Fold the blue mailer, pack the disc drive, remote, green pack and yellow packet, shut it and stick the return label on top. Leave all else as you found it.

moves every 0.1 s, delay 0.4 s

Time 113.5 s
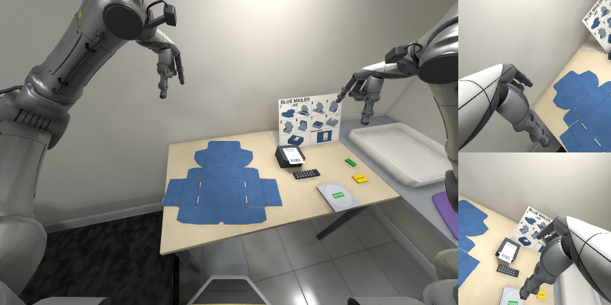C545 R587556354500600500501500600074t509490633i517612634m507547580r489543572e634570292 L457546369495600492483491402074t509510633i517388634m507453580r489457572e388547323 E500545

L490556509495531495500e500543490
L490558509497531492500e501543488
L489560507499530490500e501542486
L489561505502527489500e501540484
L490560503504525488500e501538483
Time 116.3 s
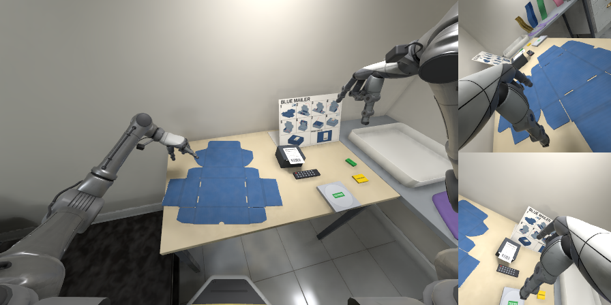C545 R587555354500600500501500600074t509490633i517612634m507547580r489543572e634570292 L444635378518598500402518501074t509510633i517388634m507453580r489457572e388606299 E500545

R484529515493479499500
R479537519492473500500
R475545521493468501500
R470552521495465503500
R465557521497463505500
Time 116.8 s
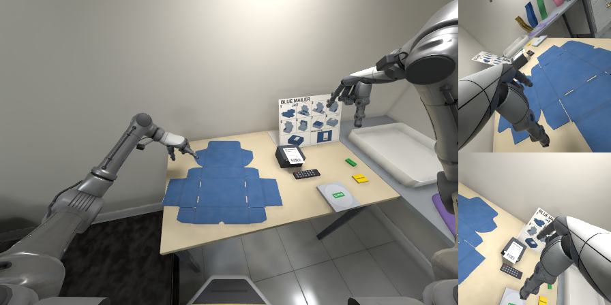C545 R585560356502600495488505599074t509490633i517612634m507547580r489543572e633572293 L444635378518598500402518501074t509510633i517388634m507453580r489457572e388606300 E500545

R461561520500462507500e476528510
R459563518503464509500e476527508
R458562515505467511500e475527507
R458560511506470512500e475525506
R460555508508474512500e476523505
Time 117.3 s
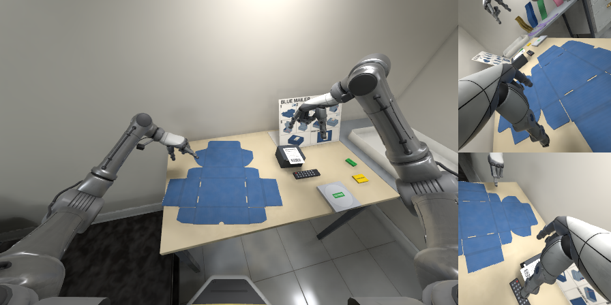C545 R569590369505599484428514568074t509490633i517612634m507547580r489543572e623584299 L444635378518598500402518501074t509510633i517388634m507453580r489457572e388606299 E500545

R463548505509479511500e478520503
R469541502508484509500e482516502
R476532501507488507500e485512502
R483521500505492506500e489509502
R491510499
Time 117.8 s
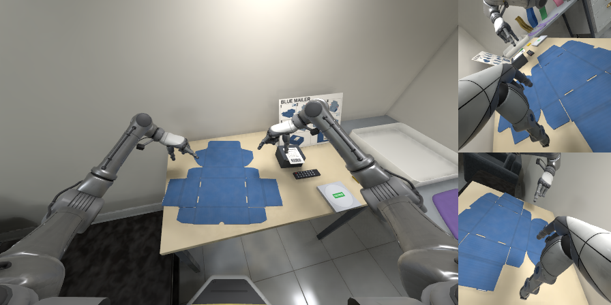C545 R548620376494599492402496522074t509490633i517612634m507547580r489543572e611597302 L444635378518598500402518501074t509510633i517388634m507453580r489457572e388606299 E500545

R497503499501499501500
hold
hold
hold
hold
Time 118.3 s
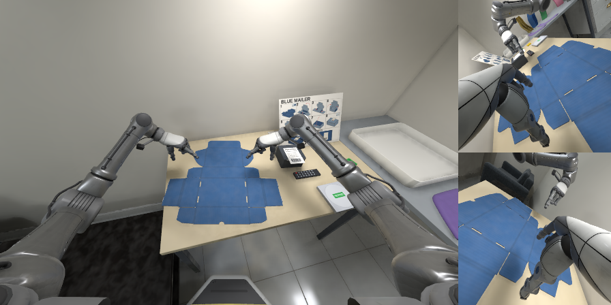C545 R536635378483599499401483501074t509490633i517612634m507547580r489543572e604603303 L444635378518598500402518501074t509510633i517388634m507453580r489457572e388606299 E500545

R501498498
hold
hold
hold
hold
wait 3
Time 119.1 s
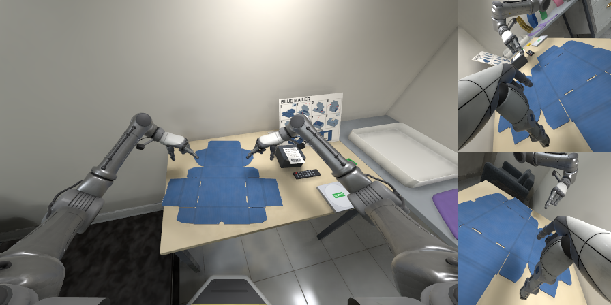C545 R536635378483598500402483500074t509490633i517612634m507547580r489543572e605603303 L444635378518598500402518501074t509510633i517388634m507453580r489457572e388606299 E500545

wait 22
R500502498t500503501i499497501 L500503498t500497501i499502501
R500506498t501504501i500495502 L500507498i499505501
R500509499i500494502 L501508498t500496501i500506502
R500509499t500509502i500488502m500500498r500500498 L501508499t500490502i500512503m500500498r500500498
R500508498t500501500i500497500m500500499r500500499 L500508499t500499500i500503500m499500500r500500499
R500508498t501502499i500498499m500500501 L500508498t500498499i500501499m500500501
R500508498t500500499i500501499m500500501r500500501 L500508498i500498498m500500501r500500501
R500508498t500502499i500497499 L500508499t500497499i500502499
R500508499t501504500i500497500 L501508499t501496500i500504500
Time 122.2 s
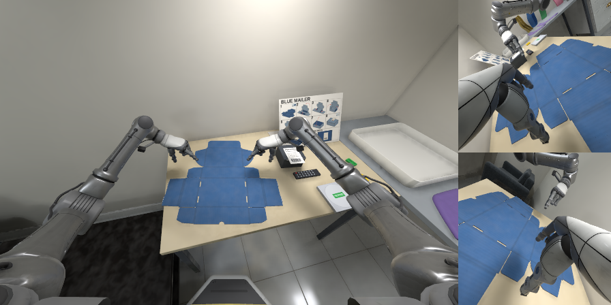C545 R536638378483598500402483500064t509495634i516604636m507547580r489543571e604605302 L444638378518598500402518501065t510505635i516395636m507453580r489457571e388607298 E500545

R500508499t501504500i500496500 L501508498t501495500i500505500
R500508498t501505500i500496500 L500508498t501495500i500505500
R500508498t501505500i500495500 L500508498t501495500i500505500
R500508498t501505500i500496499 L501508498t501495500i500504499
R501508499t501505499i500496497 L501508499t501495498i500505497
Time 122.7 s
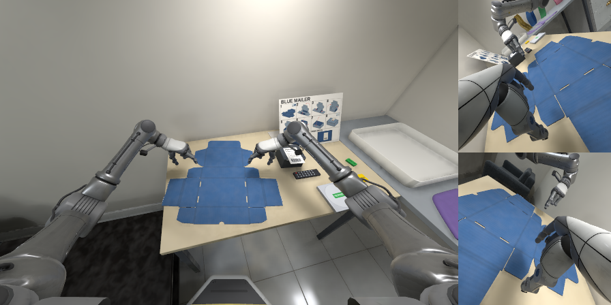C545 R536643377483598500402483500058t510499634i516600635m507547580r489543571e603606301 L444643378518598500402518501058t510501634i516399635m507453580r489457571e389609298 E500545

R501508499t501505497i500496496 L500508499t501495497i500504496
R500508498t502505495i500496495 L500508498t500493499i500504500
R500508498t501504495i500496496 L500508498t501482498i501516499m500500497r500499498
R500508499t501504495i500496496 L500508498t501499497i500502497m501500500r500499500
R500508499t501504495i499496496 L501508499t500502495i500499495m500500501r500500501
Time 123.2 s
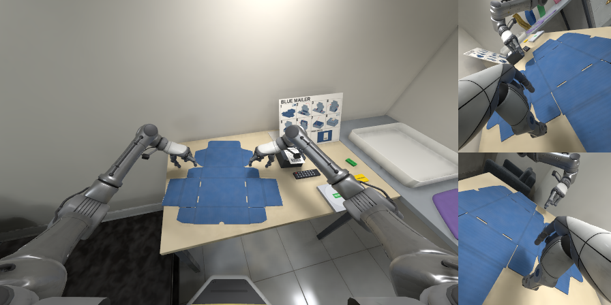C545 R536648377483598500402483500047t511507634i516593634m507547580r489543571e602608300 L445648377518598500402518501046t512492633i516407634m507453580r489457571e390610297 E500545

R500508498t500508499i500493499m500500499r500500499 L501508499t499506495i499495495
R500508498t500499500i500500499m500500501r500501500 L500508498t501499495i500501495
R500508498t500501497i500498497m500500501r500501500 L500508498t501496495i500504495
R500508499t500501496i500499497r500500501 L501507499i500504497
R500508499t501504497i500497498 L501507499i500505499
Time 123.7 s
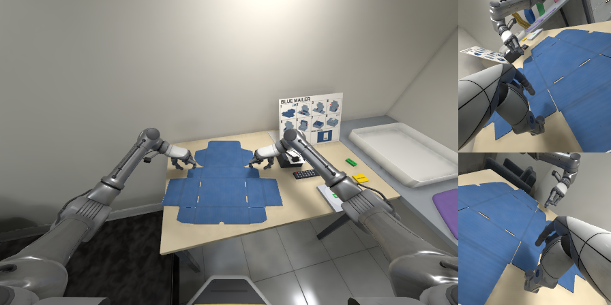C545 R536653377483598500402483500036t513514627i517586628m507547580r489543571e601610299 L445653377518598500402518501031t514482630i517417631m507453579r489456571e391612296 E500545

R500508498t501504499i501496500m500500499 L500508499t500498500i500504500
R500508498 L500508498t500498500
R500508499t500503500 L501508498t500497500
R500508499 L501508499t500496500i500501500
R500508499t500502500 L500508499
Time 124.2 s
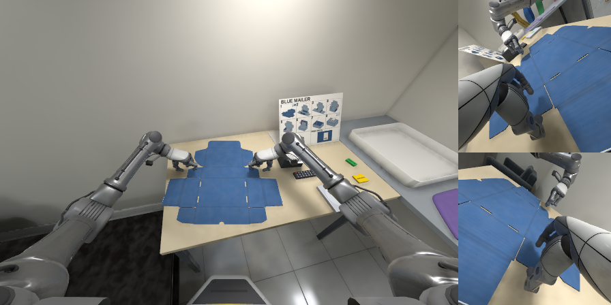C545 R536658377483598500402483500030t514518623i516582624m507547581r489544572e600611298 L445658377518598500402518501030t514482622i516418624m507453580r489457572e393613296 E500545

R500507499t500499500i500498500 L500507499t500499500i500501500
R499505499t500501501i499500500 L501506499t500496500i501505499m500500498r500500498
Lt500499501i500499500m500500499r500500499
Ri500501500 Li500499500m500500501
Lm500500501r500500501
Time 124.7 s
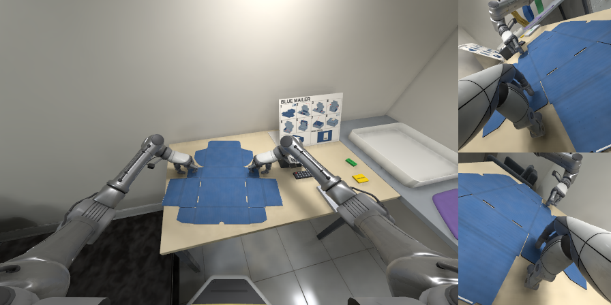C545 R536663377483598500402483500023t515523622i517578624m507547580r489543572e598613298 L445663377518598500402518500024t515477622i517422624m507453580r489457572e394614295 E500545

Rt500501502 Lt500500502
R497502499 L503503498
R495500499t500501502 L505501498t500499503
R494499499t500501502 L507500498
R494499499 L508500498
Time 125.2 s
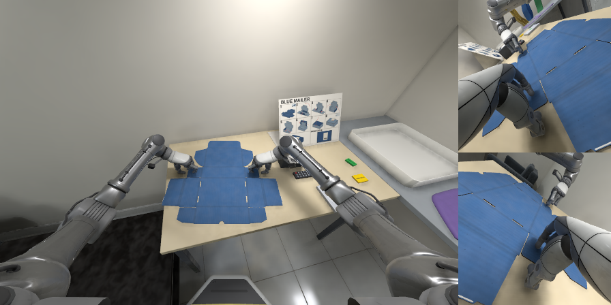C545 R536663377483599500401483500023t515523621i517578624m507547580r489543572e598613299 L445663378517599500401517501023t515476621i517423623m507453580r489457571e394614297 E500545

R494499499 L508500498
R494500499 L508501498
R500500499 L509501498
R506500499 L511502499
R509501499 L513502499
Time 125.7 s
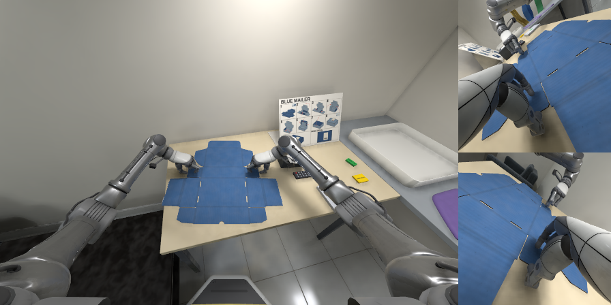C545 R534663377483599500401483500022t515524623i517578624m507547580r489543572e597613299 L447663377517599500401517501022t515476623i517423623m507453580r489457571e395615296 E500545

R510501499t500502500 L513502499t501495500
R511501499 L513502499
R510501499t500502499 L513502498t501493499
L509502498t501493499
R501500499 L505502498500500499500t501492499
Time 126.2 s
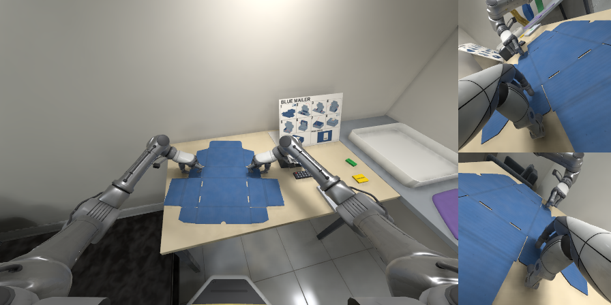C545 R535663377483599500401483500023t515523623i517578624m507547580r489543572e598613299 L451662377517599500401517500026t515480623i517423623m507453580r489457571e397615296 E500545

hold
Lt502492499
hold
R498500499 L502501499t502491499
R497500499t501504500
hold
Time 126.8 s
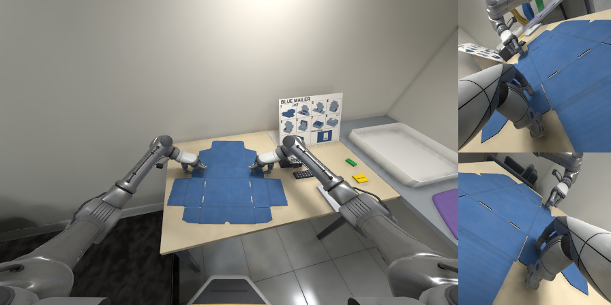C545 R539663377483599500401483500024t515523622i517578624m507547580r489543572e600612298 L454663377517599500401517500024t515478622i517423623m507453580r489457571e398616297 E500545

hold
Rt501506500
R498499499 L503500499t502491500
R498497499t501506499 L503498499
R498495499t501507499 L503495499
R497492499 L503492498
R496489499t502508499 L504489498
R495486498t502509498 L505487498t502492498
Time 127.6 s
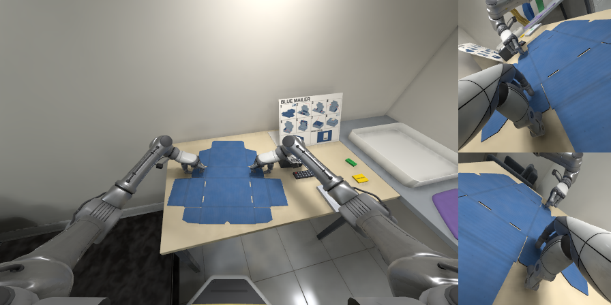C545 R539663377483599500401483501025t515522623i517578624m507547580r489543572e600612298 L454663377517599500401517500023t515477622i517423623m507453580r489457571e398616297 E500545

R494485498t502510498 L507485499
R492484499500500500500 L509484499500500500500t502491497
R489484499500500499500t502511498 L510483499500501501500
R487485499500500498500t502511498 L512485499500501502500
R486487499500499497500t502511498 L514487499500500503500
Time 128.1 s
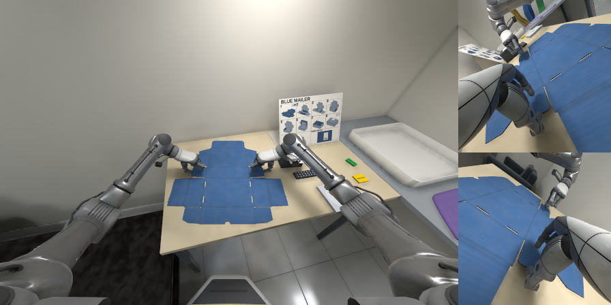C545 R538659376483599500401483501026t515521623i517578624m507547580r489543572e601611298 L454659377517599500401517500023t515477623i517423623m507453580r489457571e397615296 E500545

R484488499500499495500t502511498 L516488499499500505500
R485490498500499495500 L515489499499501506500
R497491498500500500500 L503491499500501501500
R510492498500500506500t501506500 L490492498500500494500t501496500
R519498499500500509500t500498502 L481498498500500491500t500502501
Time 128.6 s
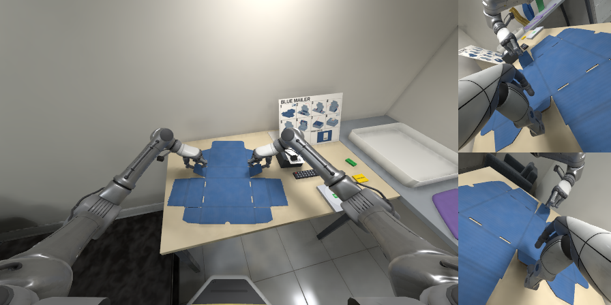C545 R534651377487599500401487501023t515523622i517578624m507547580r489543572e601609301 L458651377513599501401513500022t515475621i517423623m507453580r489457571e397613299 E500545

R521506499500500509500t499493502 L479506498500500490500t499507501
R519517499500500510500t499492502 L482517499500500490500t499507501
R514524499500500510500 L485524499500500490500
R507529499500500508500 L493529499500500492500
R501527499500500505500t500499500 L500527499500500495500
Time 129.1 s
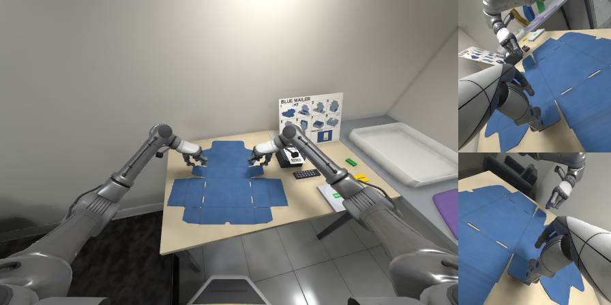C545 R534646376486599500401486500014t517533620i517578624m507547580r489543572e602608300 L458646376514599500401514500015t517469621i517423623m507453580r489457571e395612299 E500545

R498517499 L501517499
R499505499
hold
hold
R493499499 L509499498
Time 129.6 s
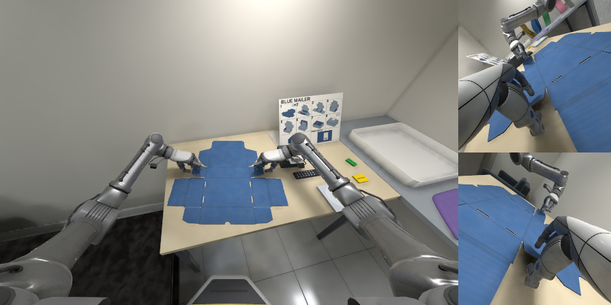C545 R541658376470595500405470500022t515525623i517578624m507547580r489543572e601613296 L452658377530595500405530500022t515476622i517423623m507453580r489457571e397616295 E500545

R486498499500500499500 L518498499
R483494499500500498500 L519494499501499502500
R484489499500500497500 L517489499501499504500
R485483498500500496500 L515484498500500504500
R486480498501500496500 L515480499500500503500
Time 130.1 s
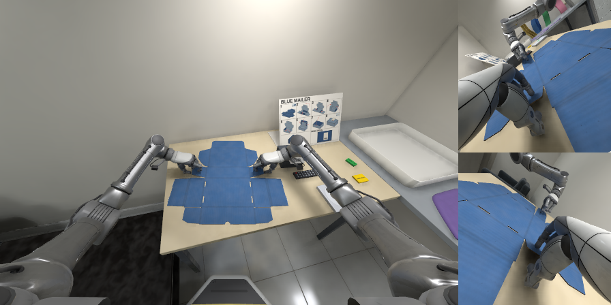C545 R539661376469595500405469500022t515524622i517578624m507547580r489543572e600614296 L453661377531595499405531500022t515476622i517423623m507453580r489457571e398617295 E500545

R485480499 L516480499500500502500
R482483499500500499500 L518483499
R479488499 L520487499
R478492499500500501500t500501499 L522491499500500499500
R477496499500500503500 L523497499500500498500
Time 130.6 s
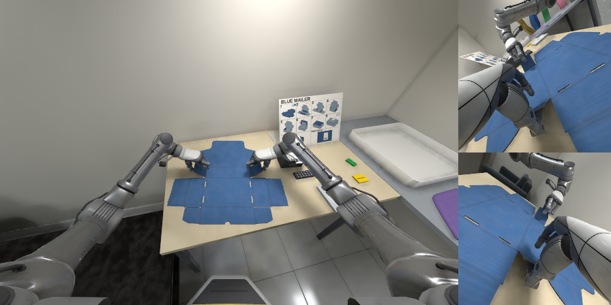C545 R532656376474597500403474500023t515524623i517578624m507547580r489543572e598613298 L462656376526597500403526500022t515476622i517423623m507453580r489457571e400617297 E500545

R477501498500500503500 L523502499501500497500
R479507498500500503500 L521507499501500496500t500499500
R482512498500500504500 L518511499500500496500
R486514499501500504500 L514514499500500497500t500499501
R489515499501500503500 L511515499500500497500t500499501
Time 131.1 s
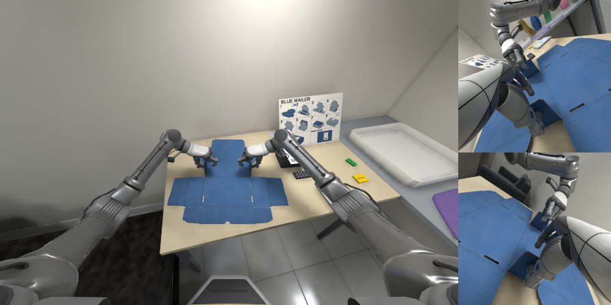C545 R520649376474597500403474500023t515523622i517578624m507547580r489543572e594613301 L474650376526597500403526500023t515477622i517423623m507453580r489457571e404617299 E500545

R492514499500500503500 L509514499500500497500
R493513499t500500501 L507513499501500498500
R496507499 L504507499
hold
L500500498
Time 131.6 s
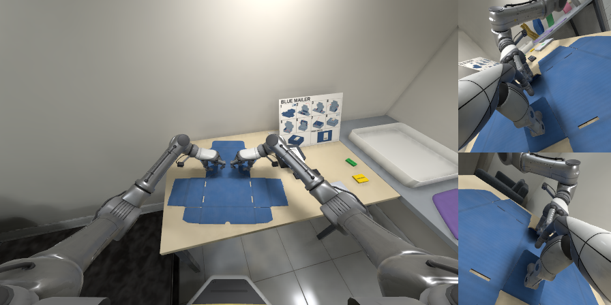C545 R510656376468595500405468500022t515524621i517578624m507547580r489543572e587617301 L483656376532595500405532500022t515476623i517423623m507453580r489457571e411620299 E500545

hold
R500498499 L499498499t500501500
R505489499500500499500 L495490499500500501500
R510480499500500498500 L490480499500500503500
R514477499501500496500 L486477499500500504500
